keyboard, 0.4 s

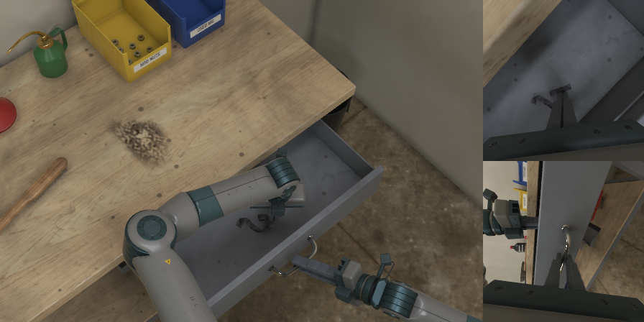R 171 1631 698, -81 33 48, 27 94 -19, 13. L 112 1641 834, 0 99 14, 100 -1 3, 2. Camera 2427, 2 86 52, 100 -2 0

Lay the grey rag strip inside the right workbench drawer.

R> x12 L> f3 w1 z28
